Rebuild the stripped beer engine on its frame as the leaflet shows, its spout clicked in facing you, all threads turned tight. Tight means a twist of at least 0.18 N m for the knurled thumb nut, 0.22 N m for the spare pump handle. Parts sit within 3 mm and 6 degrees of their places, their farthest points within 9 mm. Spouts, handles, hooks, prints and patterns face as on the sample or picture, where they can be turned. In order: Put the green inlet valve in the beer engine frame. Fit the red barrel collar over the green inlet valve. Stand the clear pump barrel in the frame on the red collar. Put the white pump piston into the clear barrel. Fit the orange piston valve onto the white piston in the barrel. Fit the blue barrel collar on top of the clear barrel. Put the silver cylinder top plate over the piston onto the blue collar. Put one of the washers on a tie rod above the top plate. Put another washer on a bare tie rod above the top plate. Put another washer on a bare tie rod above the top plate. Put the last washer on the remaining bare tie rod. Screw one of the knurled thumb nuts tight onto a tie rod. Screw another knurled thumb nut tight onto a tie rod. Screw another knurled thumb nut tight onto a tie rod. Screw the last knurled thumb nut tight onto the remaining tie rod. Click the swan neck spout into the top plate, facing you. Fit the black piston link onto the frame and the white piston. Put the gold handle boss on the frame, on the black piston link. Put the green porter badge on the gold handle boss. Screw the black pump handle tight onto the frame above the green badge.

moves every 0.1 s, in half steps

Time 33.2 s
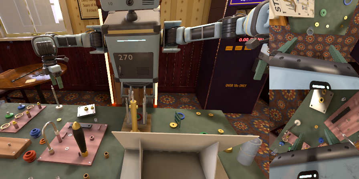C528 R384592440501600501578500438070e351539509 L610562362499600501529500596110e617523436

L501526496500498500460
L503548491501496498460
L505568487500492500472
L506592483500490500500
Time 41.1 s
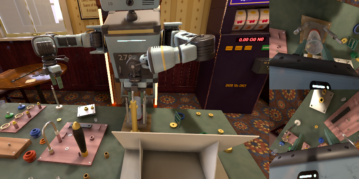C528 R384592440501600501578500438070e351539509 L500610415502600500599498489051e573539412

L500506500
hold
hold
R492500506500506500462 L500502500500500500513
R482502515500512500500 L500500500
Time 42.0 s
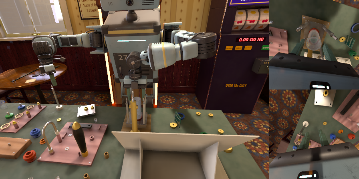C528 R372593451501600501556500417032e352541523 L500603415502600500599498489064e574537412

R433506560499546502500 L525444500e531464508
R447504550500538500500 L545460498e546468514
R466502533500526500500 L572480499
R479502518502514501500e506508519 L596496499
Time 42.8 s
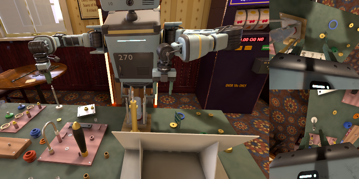C528 R361594461502600501532500405032e356543538 L535597415501600500599499489064e609533428

L618506500500500500500
L617504498
L619508498
L621506499
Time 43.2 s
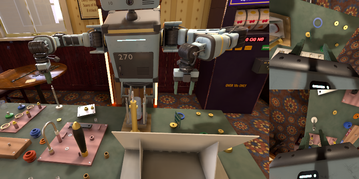C528 R361594461501600501532500405032e356543538 L564599416500600501599500489064e629536449

L618504500
L614504501
L597504499
L578504499
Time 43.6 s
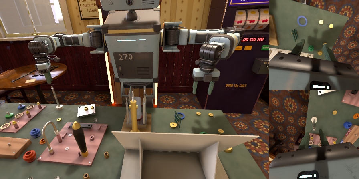C528 R361594461501600501532500405032e356543538 L587600416500600501599500489064e639539470

L554504497
L532502498
L515500499
hold
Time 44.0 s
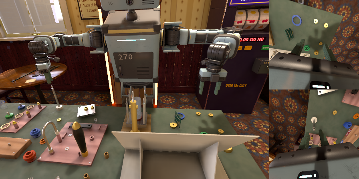C528 R361594461501600501532500405032e356543538 L594600416500600501599500489064e641540476

hold
hold
hold
R500510500
R500520500
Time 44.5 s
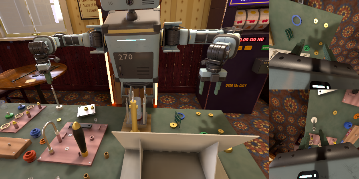C528 R361596461501600501532500405032e356542538 L594600416500600501599500489064e641540475

R500538500
R498552499e500506500
R498554499
R500546500
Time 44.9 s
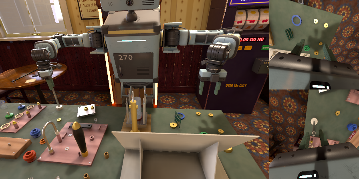C528 R361606461501600501532500405032e356543537 L594600416500600501599500489064e641540475

R500532500
R500522500
R500510500
hold
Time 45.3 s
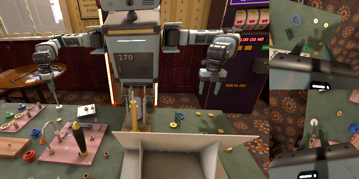C528 R361610461501600501532500405032e356543537 L594600416500600501599500489064e641540475

hold
R500500500500500500468
hold
hold
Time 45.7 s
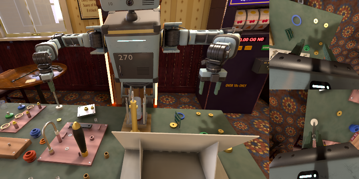C528 R361610461501600501531500405011e356543537 L594600416500600501599500489064e641540475

hold
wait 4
R500490500
R502476501
R508456494
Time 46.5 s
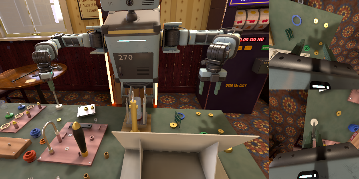C528 R361608461501600501532500405011e356543537 L594600416500600501599500489064e641540475

R517440487500496500500
R537440472500490500500
R559448459498486499500
R576456446500480500500
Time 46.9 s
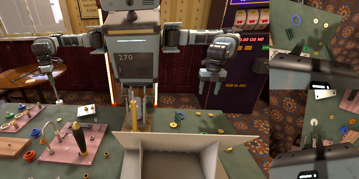C528 R369595456501600500538500407011e354541531 L594600416500600501599500489064e641540475

R588460439500476500500
R597462438500476500500
R600460441498476499500
R601460446498474499500e500474388
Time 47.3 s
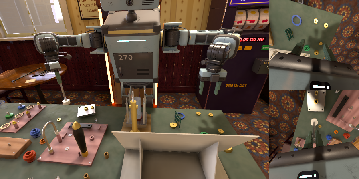C528 R389586443500600501554500416011e351539509 L594600416500600501599500489064e641540475

R602460448500474500500e512470386
R602458450500476500500e520470384
R605462453501476498500e530468388
R605460458499474497500e541464392
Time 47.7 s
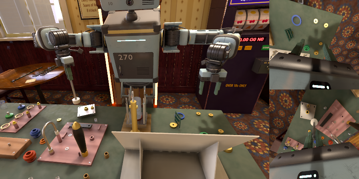C528 R412577432500600501569501428011e356532483 L594600416500600501599500489064e641540475

R607458460498474499500e551462395
R607460465500474500500
R608458467501474498500
R610460470501474498500
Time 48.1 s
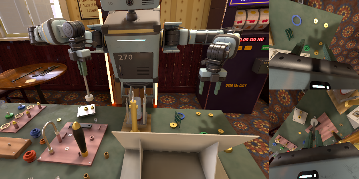C528 R435568424500600501582501443011e369524460 L594600416500600501599500489064e641540475

R610460474498476499500e582462420
R611460479498476499500e590458429
R610458481500474500500
R611458483500474500500
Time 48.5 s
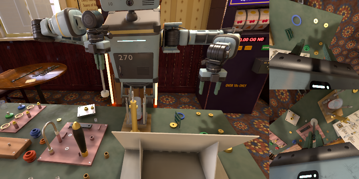C528 R457560419499600501590501457011e388516444 L594600416500600501599500489064e641540475

R610462487500476500500
R611466491500476500500
R608474495501476498500e597478470
R594496496499478497500
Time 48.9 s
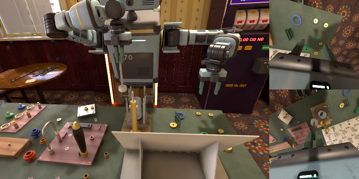C528 R484552417499600501597502478011e411511435 L594600416500600501599500489064e641540475

R577518499498484499500
R553542499500488500500
R534554499500492500500
R516546501
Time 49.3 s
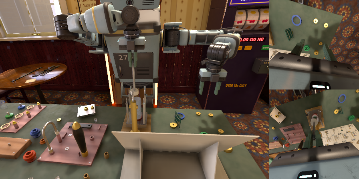C528 R496558416498600501599502487011e422514431 L594600416500600501599500489064e641540475

R508530503
R502514501
R500504500
hold
hold
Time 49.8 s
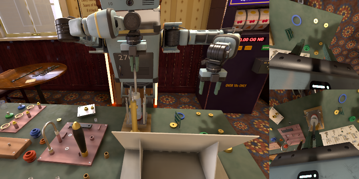C528 R498564416499600500599502487011e423516430 L594600416500600501599500489064e641540475

R498506499
R499514497501504498500
R501518498501514498500
R500520500500522500500
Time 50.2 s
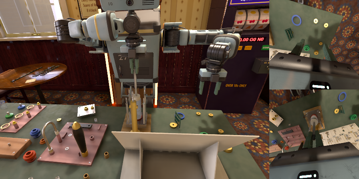C528 R498567416499600501598501480011e422518430 L594600416500600501599500489064e641540475

R500518500500524500500
R500518500500522500500
R500516500500514500500
hold
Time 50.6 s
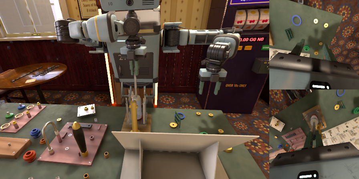C528 R498569416499600500595501468011e422518430 L594600416500600501599500489064e641540475

hold
hold
R500520500e498504499
R500532500e501508498
R500544500
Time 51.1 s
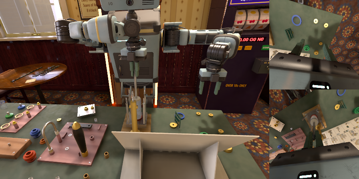C528 R498570416499600500595501468011e422518430 L594600416500600501599500489064e641540475

R500554500
R500558500
R502558501
R502558501
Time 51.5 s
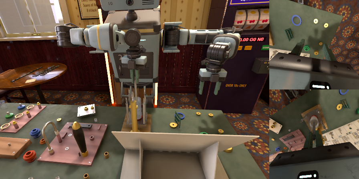C528 R498581416499600500595501468011e422524428 L594600416500600501599500489064e641540475

R502560501
R500560500
R500556500
R502548501
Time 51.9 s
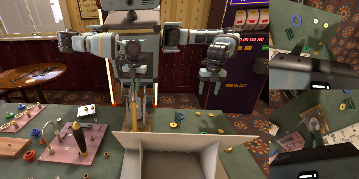C528 R497591416499600500595501468011e422529428 L594600416500600501599500489064e641540475

R502540501
R502532501
R500528500
R500520500
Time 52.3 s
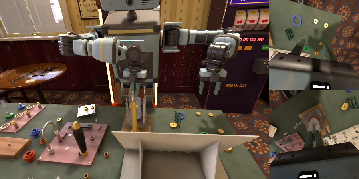C528 R498596416499600500595501468011e423532427 L594600416500600501599500489064e641540475

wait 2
R500512500
R500508500
R500506500
R502504501
R502502501
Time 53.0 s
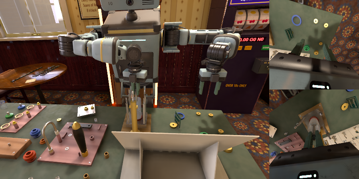C528 R498597416499600500595501468011e423532427 L594600416500600501599500489064e641540475

R500502500503500499517
hold
hold
hold
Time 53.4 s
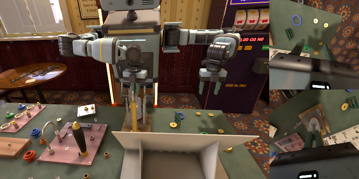C528 R498597416499600501595501468011e422532427 L594600416500600501599500489064e641540475

hold
hold
R500502500500500500500
hold
R500498500
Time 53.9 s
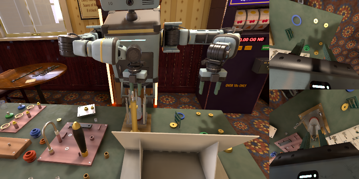C528 R498597416499600501595501468028e422533427 L594600416500600501599500489064e641540475

R500488500
R500474500
R498452499
R496436499500500500508e494458506
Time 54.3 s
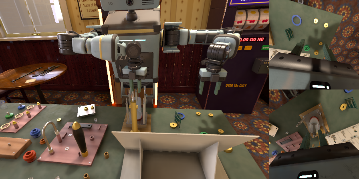C528 R497591416499600501595501468028e422530428 L594600416500600501599500489064e641540475

R482440496500502500500
R465454490500506500500
R440480484500510500500
R418504480500512500500
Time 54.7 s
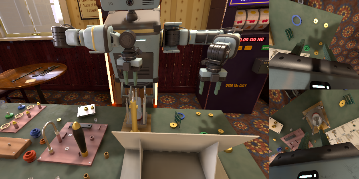C528 R490581414500600500593501464036e415524430 L594600416500600501599500489064e641540475

R398520476500514500500
R387526472500518500500
R383528473499518502500e411514539
R383530473499518502500e417514544
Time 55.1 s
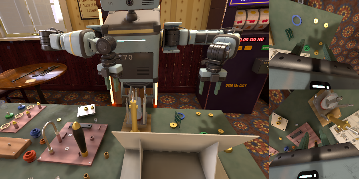C528 R466586409500600500588500452036e395527437 L594600416500600501599500489064e641540475

R383528471500518500500e422516547
R383528473500518500500
R383528473499518502500
R383526473502518501500
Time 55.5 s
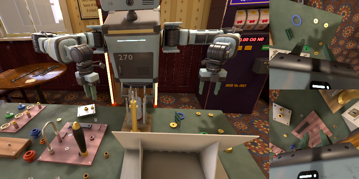C528 R440592402500600500581500441036e378531448 L594600416500600501599500489064e641540475

R383528473502518501500
R383528473499518502500
R384528473499518502500e465510541
R383528473500518500500e471510536
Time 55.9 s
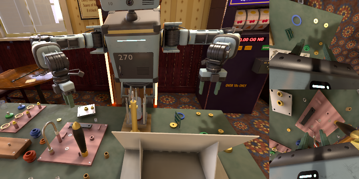C528 R415598397500600501572500430036e369535458 L594600416500600501599500489064e641540475

R385528471500518500500e477512530
R388536474499516502500e485516520
R402554477499514502500e492522510
R418574480500512500500
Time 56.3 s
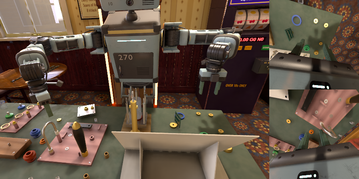C528 R390607391501600501562500422036e365539462 L594600416500600501599500489064e641540475

R434592484500510500500
R444598485499510502500
R455592489499508502500
R465576492498506499500
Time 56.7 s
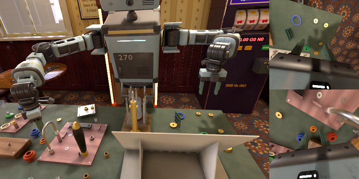C528 R377627388500600501556500417036e368548460 L594600416500600501599500489064e641540475

R477552494
R484530497500502500500
R494512498
hold
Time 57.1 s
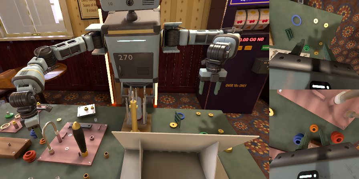C528 R373635387501600501555500416036e369553458 L594600416500600501599500489064e641540475

hold
R500500500
R500502500
R498512499
R498524499
